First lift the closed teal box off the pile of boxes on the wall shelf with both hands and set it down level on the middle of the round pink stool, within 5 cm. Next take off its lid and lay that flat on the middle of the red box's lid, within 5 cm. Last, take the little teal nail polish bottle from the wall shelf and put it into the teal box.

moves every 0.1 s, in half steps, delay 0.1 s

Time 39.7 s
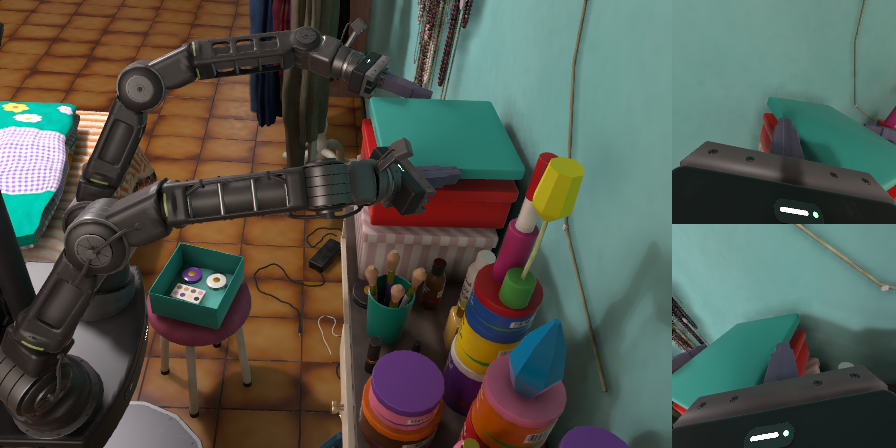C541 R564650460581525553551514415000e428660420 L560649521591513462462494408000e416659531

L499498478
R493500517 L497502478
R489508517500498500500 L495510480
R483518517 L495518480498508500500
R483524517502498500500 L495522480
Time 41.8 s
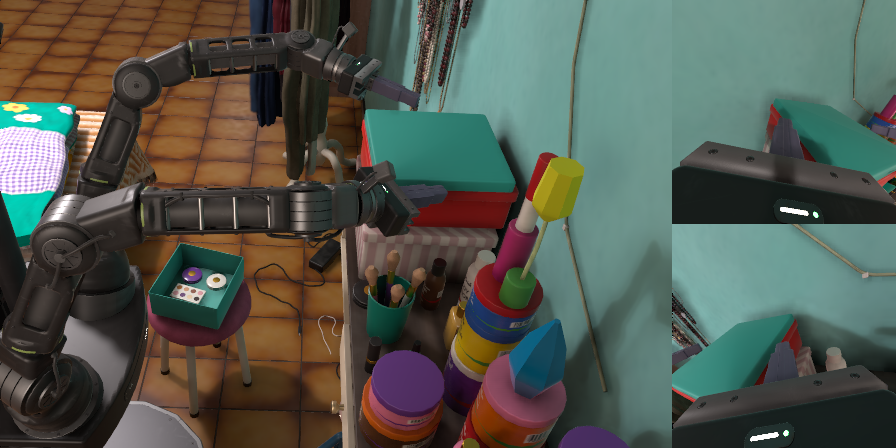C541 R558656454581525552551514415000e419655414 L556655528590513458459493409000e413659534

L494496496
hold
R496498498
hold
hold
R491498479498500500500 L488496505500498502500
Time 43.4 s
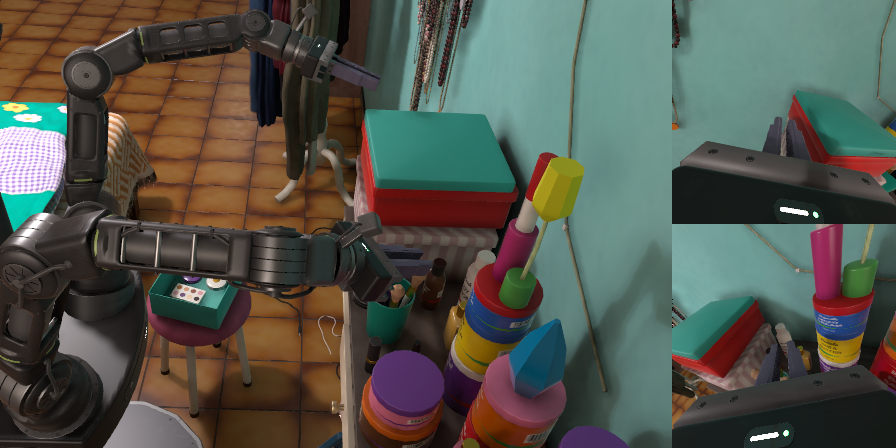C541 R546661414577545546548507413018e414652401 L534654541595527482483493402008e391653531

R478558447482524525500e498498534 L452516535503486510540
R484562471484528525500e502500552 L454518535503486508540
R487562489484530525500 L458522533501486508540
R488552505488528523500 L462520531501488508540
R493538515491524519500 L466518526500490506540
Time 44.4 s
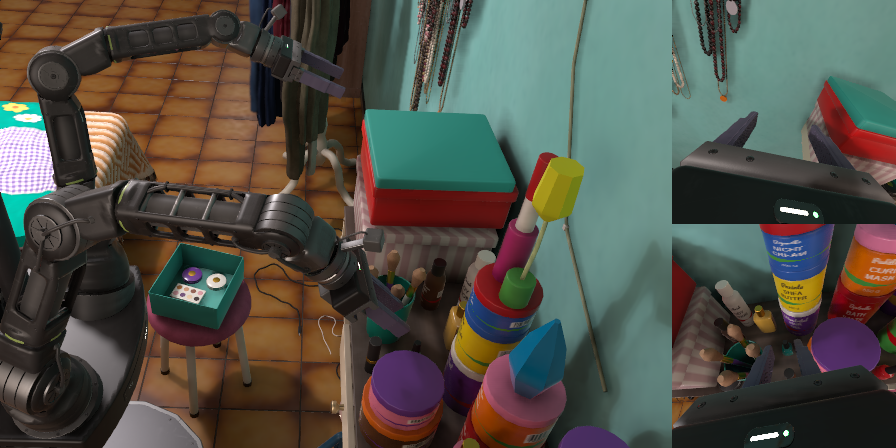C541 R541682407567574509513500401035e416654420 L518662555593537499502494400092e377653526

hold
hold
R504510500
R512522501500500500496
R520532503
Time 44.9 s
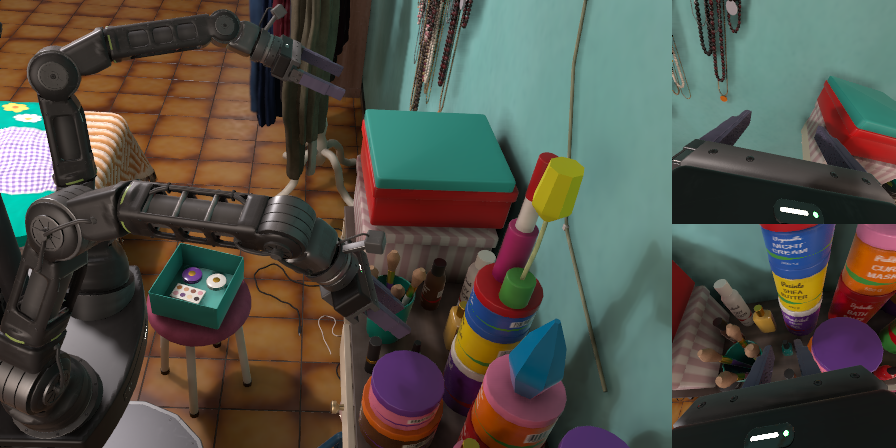C541 R542684407567574509513500401035e416654420 L518662555593537499502494400109e377653526

R524538502502498500493
R524542502
R522542503
R520536503
R516530503
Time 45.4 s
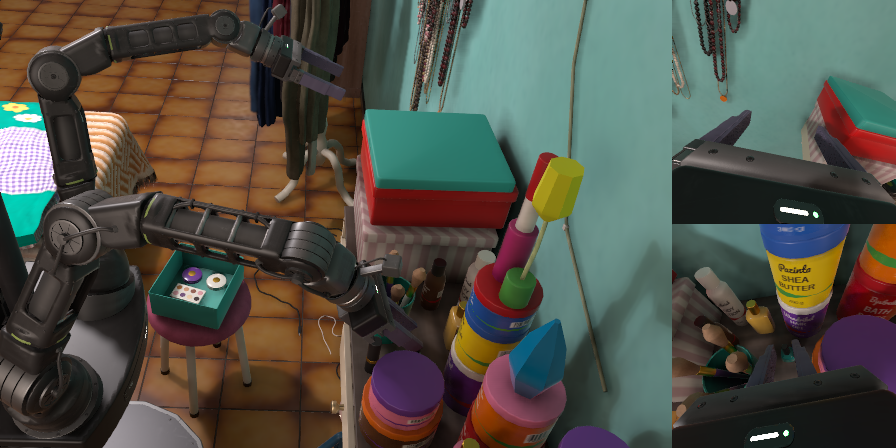C541 R550696408567574510514501401028e423657421 L518662555593537499502494400109e377653526

R510520501
R504510500
R502504498
hold
hold
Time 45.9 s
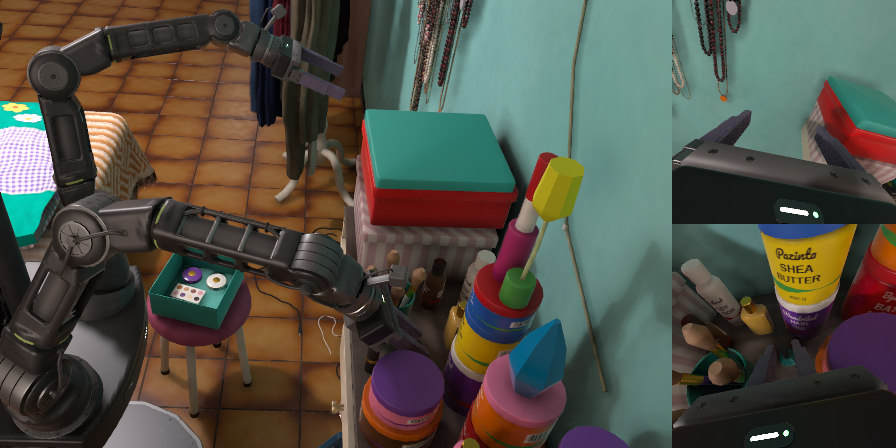C541 R552700409567574510514501401028e424658422 L518662555593537499502494400109e377653526

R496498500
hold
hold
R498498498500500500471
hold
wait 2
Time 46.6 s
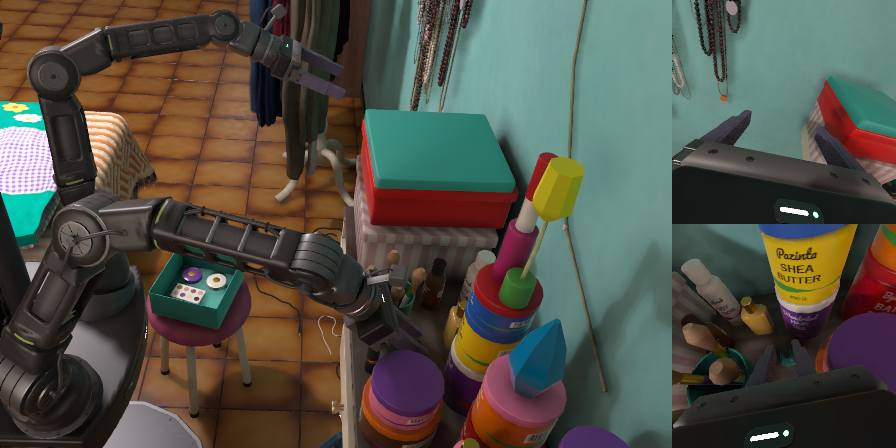C541 R552700409567574510514501401027e424658422 L518662555593537499502494400109e377653526

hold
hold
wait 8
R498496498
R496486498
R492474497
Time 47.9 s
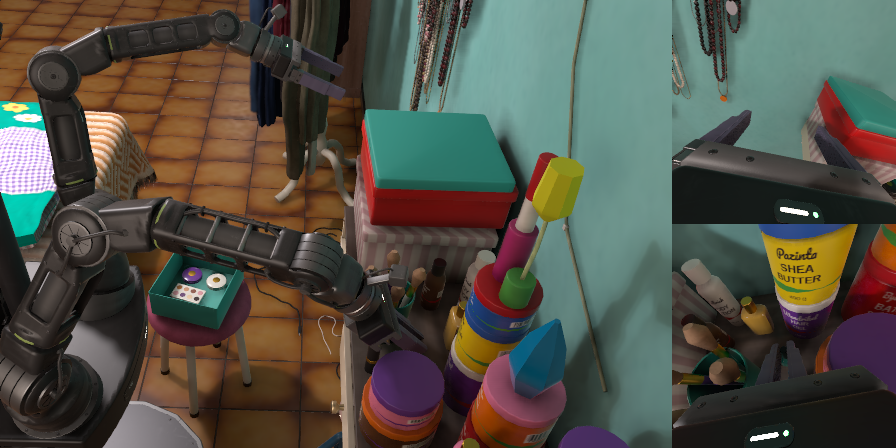C541 R552699409567574510514501401012e424658421 L518662555593537499502494400109e377653526

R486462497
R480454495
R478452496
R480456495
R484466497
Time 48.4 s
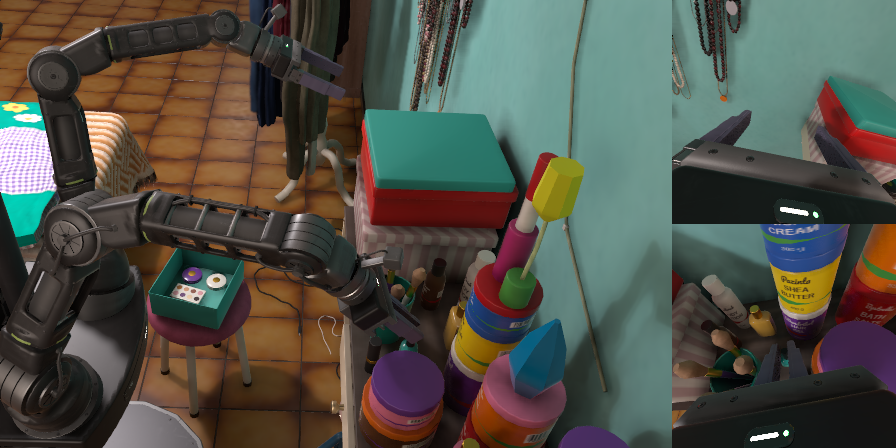C541 R547688408567574510514501401014e421656420 L518662555593537499502494400109e377653526

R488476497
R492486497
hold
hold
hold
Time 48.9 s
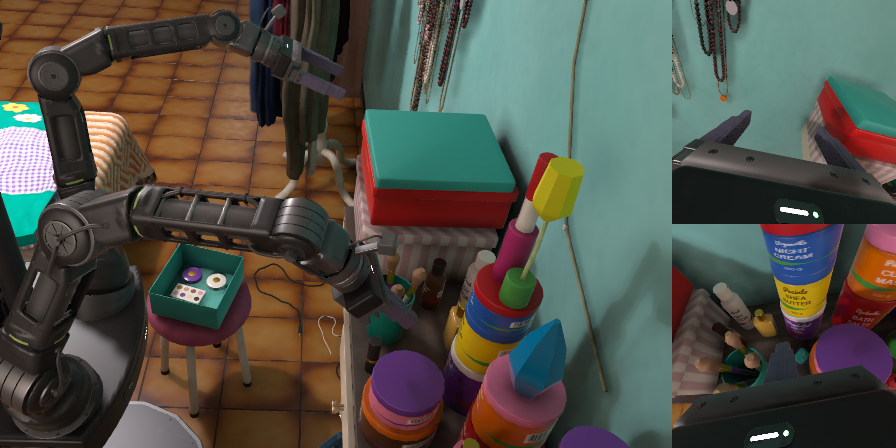C541 R546684408567574510514501401000e421656420 L518662555593537499502494400109e377653526

R498498498500500500536
hold
hold
hold
hold
hold
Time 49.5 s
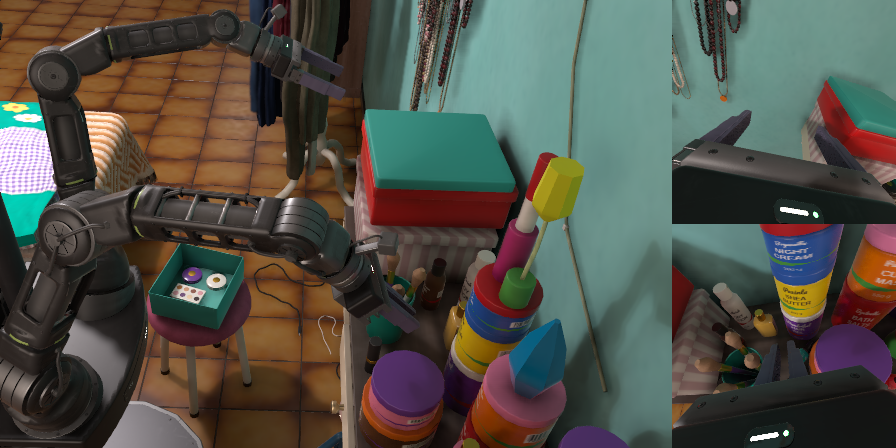C541 R546684408567574510514500401018e421656420 L518662555593537499502494400109e377653526

hold
hold
hold
hold
R496504496499502508464
R494510494497502518500
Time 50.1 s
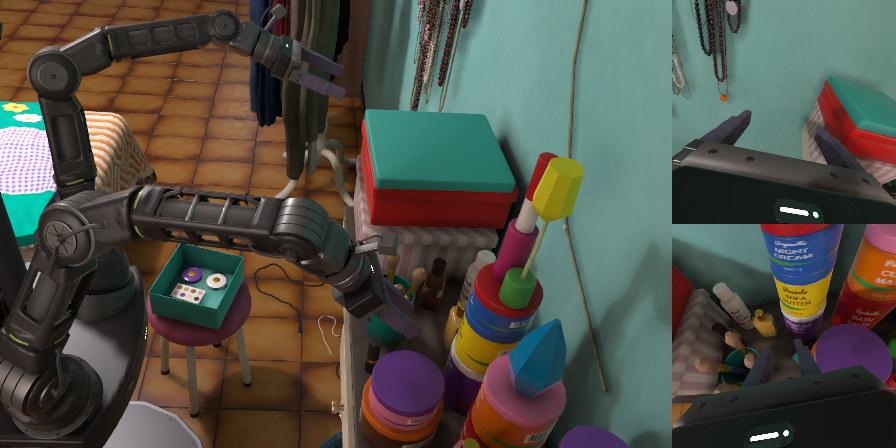C541 R546684408566574510514501401036e421656420 L518662555593537499502494400109e377653526

R493518492496502522500
R491526489496504524500
R489530485497504522500
R491532483499502516500
R493532486501502510500
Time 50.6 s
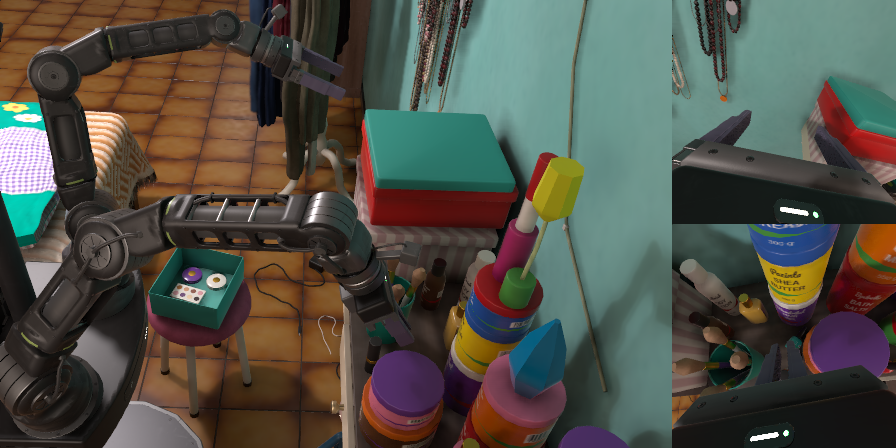C541 R544691405550587505511500401008e432662419 L518662555593537499502494400109e377653526

R495528488500502506500
R495526490498500504500
R495524492
R496518494
R496510494
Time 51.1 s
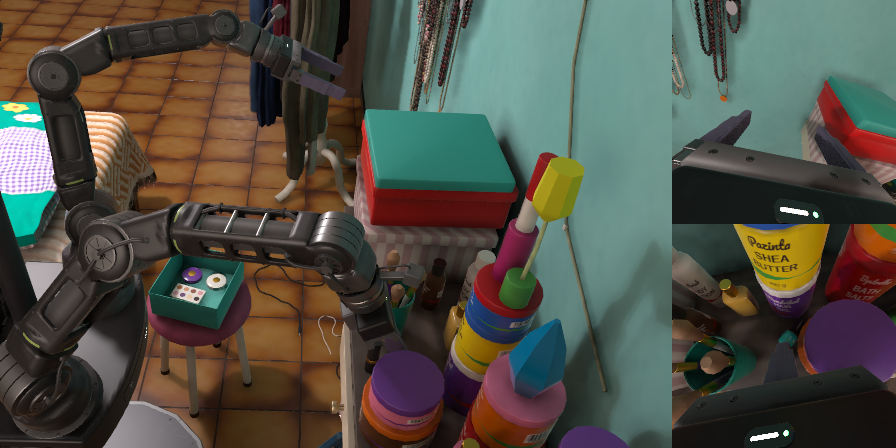C541 R543699403546589504510500401000e434663419 L518662555593537499502494400109e377653526

R498504498
hold
R498498500500500502500
R498498498
hold
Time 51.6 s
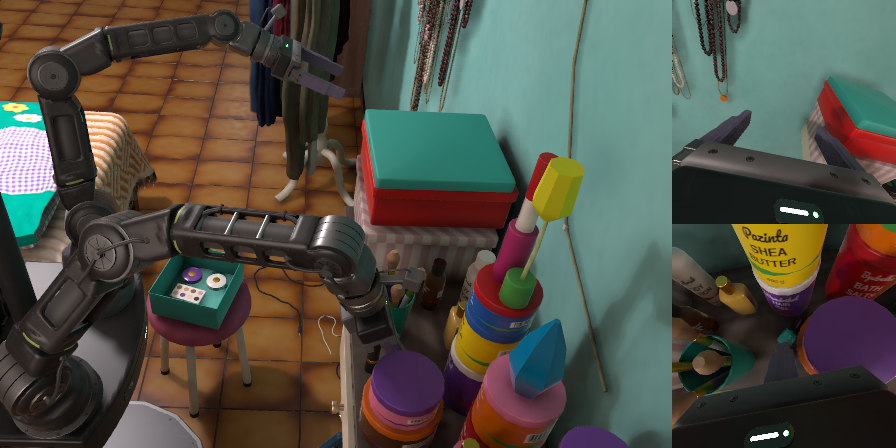C541 R543700402545589504510500401000e434663419 L518662555593537499502494400109e377653526

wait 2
R498498496
R499500492500500498500
R499500488
R499498488
R499498488502500498500
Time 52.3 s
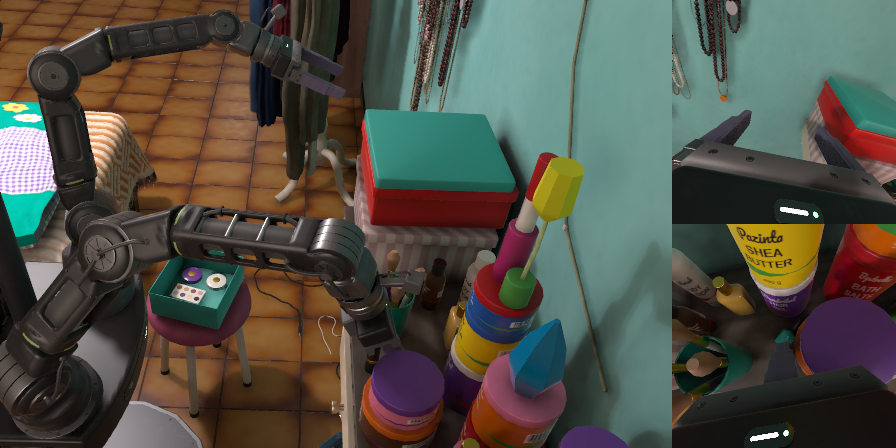C541 R544700401546589504510500401000e434663418 L518662555593537499502494400109e377653526

R501498488
R499498488
R499498486
R499500486500500498500
R501500486
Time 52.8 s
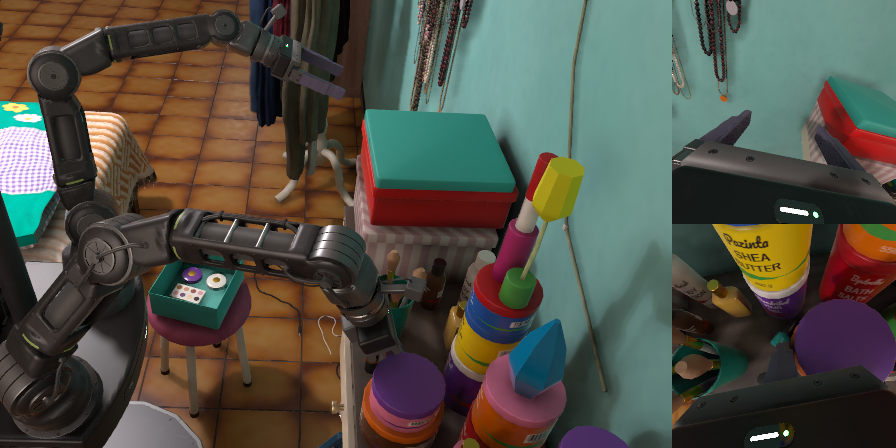C541 R544700398546589505510500401000e434663417 L518662555593537499502494400109e377653526

R501500486
R501500486
R501500486500500498500
R499500486
R499500486
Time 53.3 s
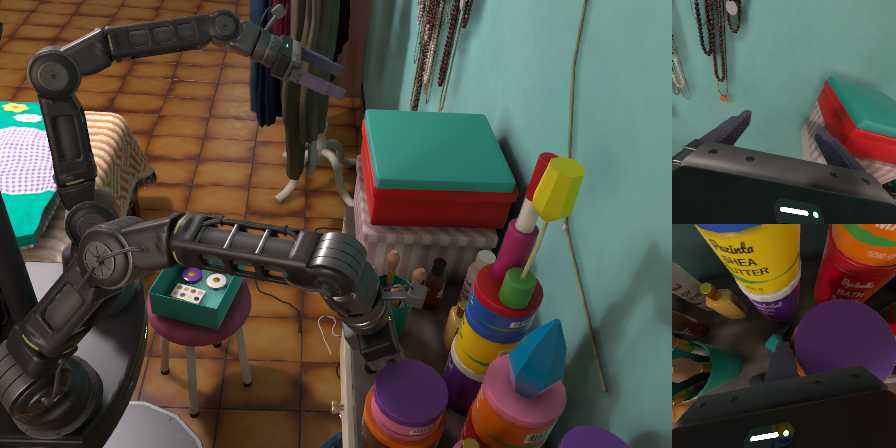C541 R545700395547588505511500401000e435663415 L518662555593537499502494400109e377653526

R501500486500500498500
R501500490
hold
R498500496
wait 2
R500500494
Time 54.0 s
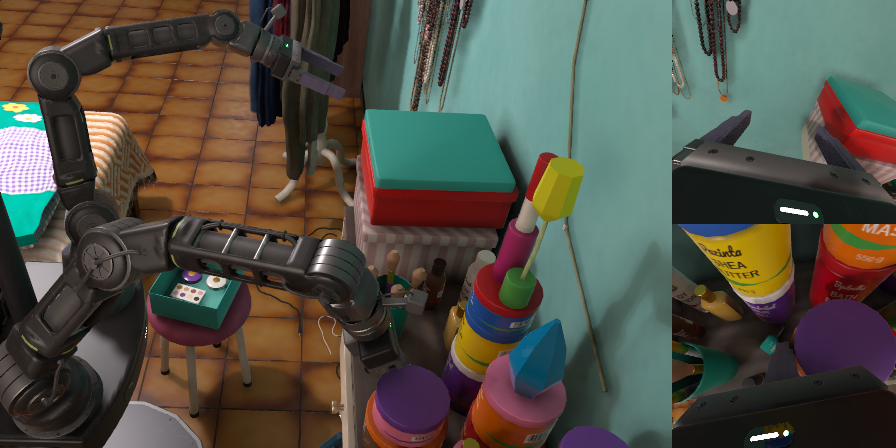C541 R545700393548587505511500401000e435663414 L518662555593537499502494400109e377653526

R499500492
R499500492500500498500
R500500496500502498510
R498500502504506498508
R499500510506512496522
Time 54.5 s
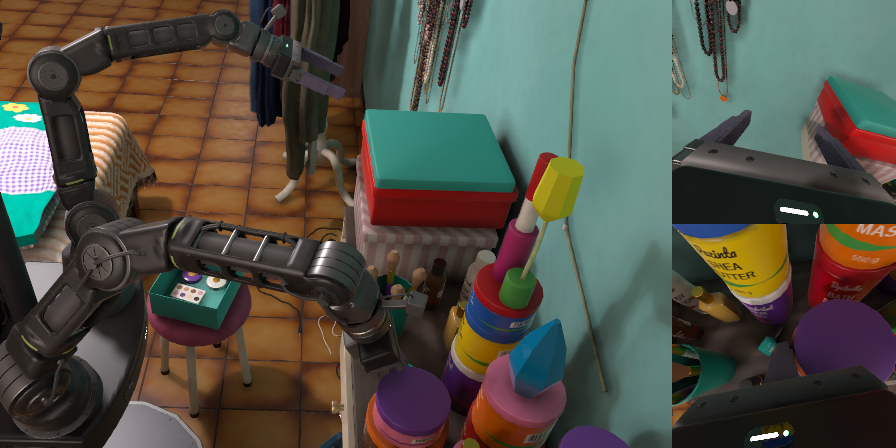C541 R546700392549587505509500400000e435663414 L518662555593537499502494400109e377653526

R501500518510516493500
R500502524512520493539
R500504524512522493500
R502504524514522493526
R501506520514524493500
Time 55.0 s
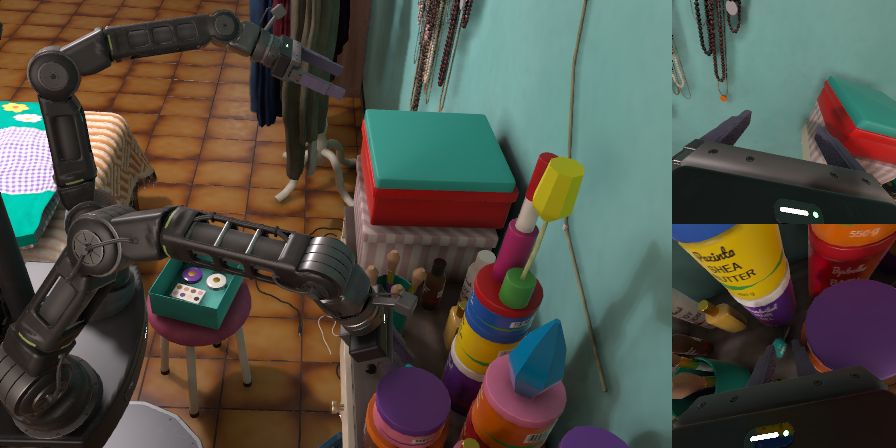C541 R546702398556583504490512401037e429660420 L518662555593537499502494400109e377653526

R501506518512522493500e486500531
R501504514510516493500e492504529
R501504508508512495500e495504520
hold
hold
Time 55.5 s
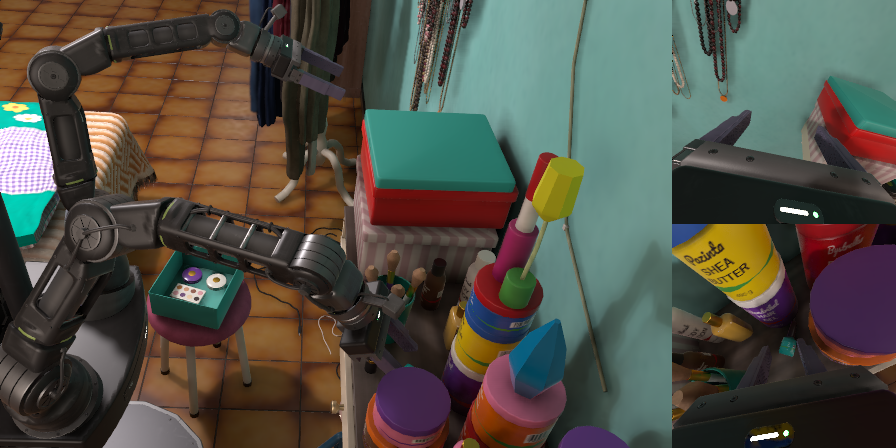C541 R547703402560580503477520405045e427661426 L518662555593537499502494400109e377653526

hold
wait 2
R498502500
R500506500500502502500
R500510498498502504500
R500510498e513512511
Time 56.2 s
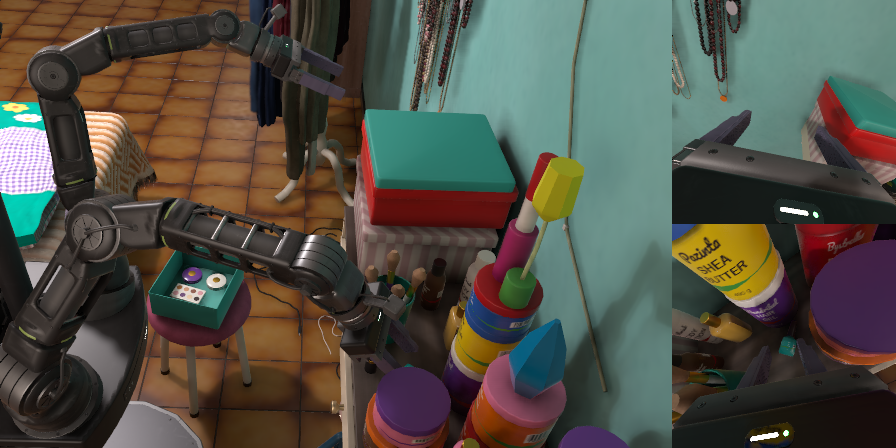C541 R547704402559581502476520405045e427661426 L518662555593537499502494400109e377653526

R500508500498500502500e511512511
R498508500498500504500e511510507
R498508498e511508507
R500508496500502502500
R500508498500502504500
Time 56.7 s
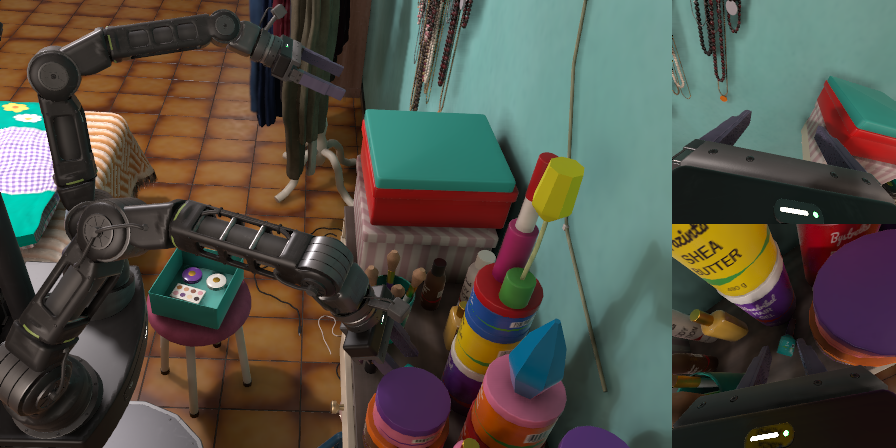C541 R548707402556583500475518405045e430664429 L518662555593537499502494400109e377653526

R500508500498500504500
R500508498498500502500e511510509
R500508498498500502500e511512511
R500510498e511512507
R500508498500502502500
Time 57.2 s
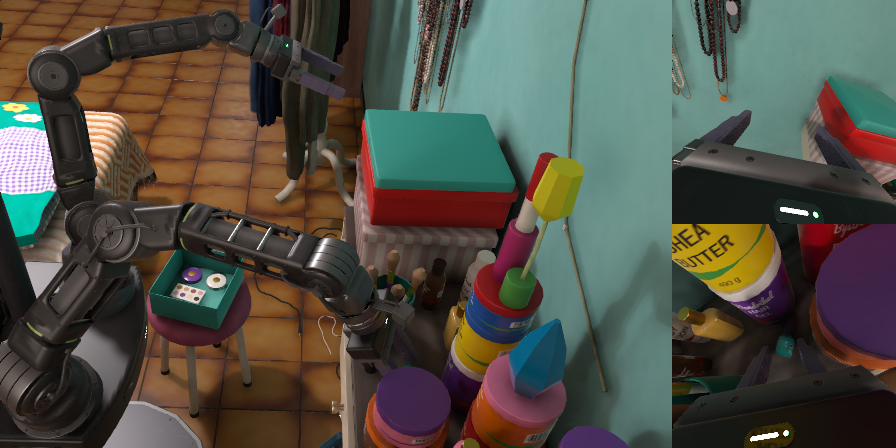C541 R548710402554584499474515405045e433666430 L518662555593537499502494400109e377653526

R498504498500502502500
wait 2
R498498498500500500460
R498498498500500500460
R498500498500500500460
hold
R498498498500500500460
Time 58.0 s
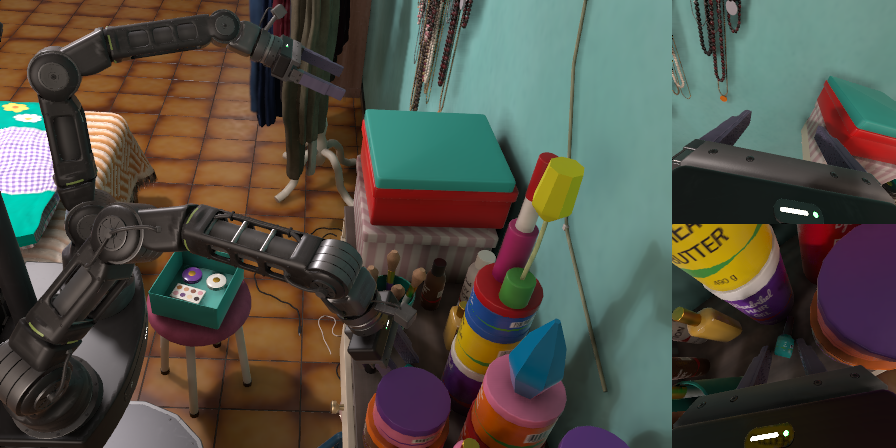C541 R549711402553585498473515405041e434668431 L518662555593537499502494400109e377653526

hold
hold
R502500500
hold
hold
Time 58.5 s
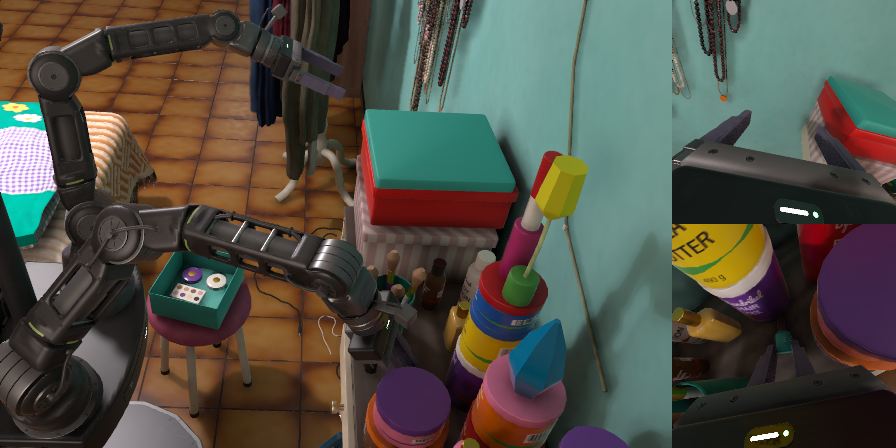C541 R549711402552585498473515405026e435668431 L518662555593537499502494400109e377653526

hold
R500502496
hold
hold
hold
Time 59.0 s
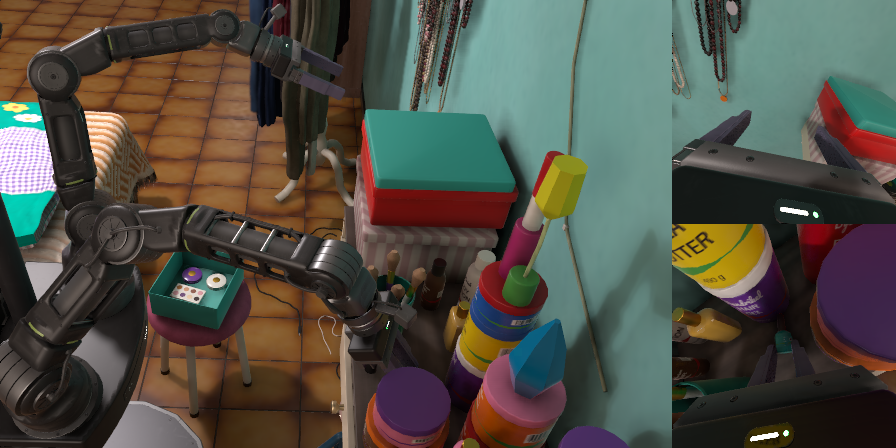C541 R549711402553585498473515405026e435668431 L518662555593537499502494400109e377653526

R500498496
R498494496500498498500
R496486498500496496500
R494480500500496494500
R492482501
R494484500500498498500
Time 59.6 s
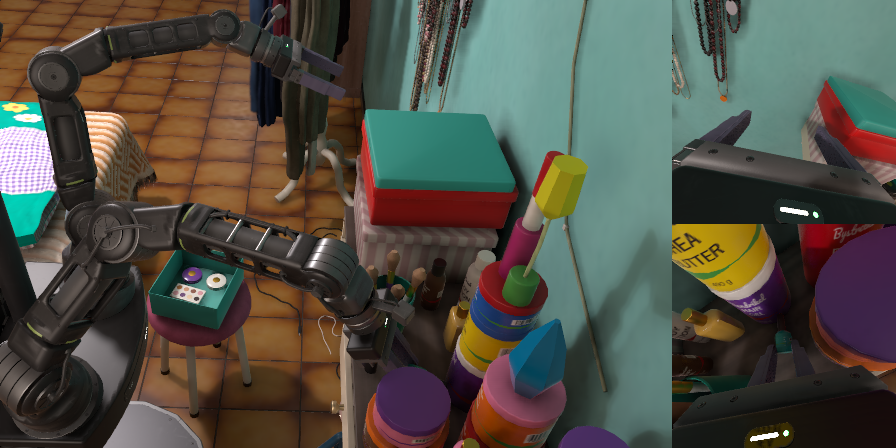C541 R548708401555584499475515404026e433666430 L518662555593537499502494400109e377653526

hold
hold
hold
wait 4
R494494498500498498500
R490486499500496498500
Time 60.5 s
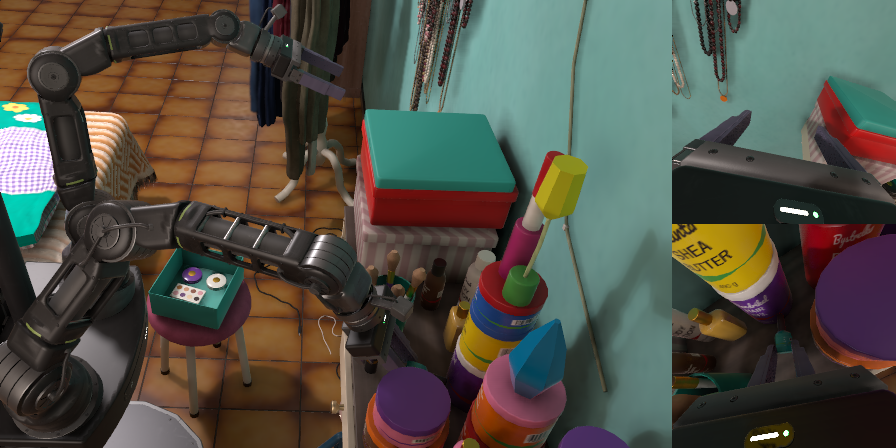C541 R548707402555583500476515404026e432666430 L518662555593537499502494400109e377653526

R488476499498492496500
R486468499496488494500
R482460499493486492500
R480452501493484490500
R480444499491482491500
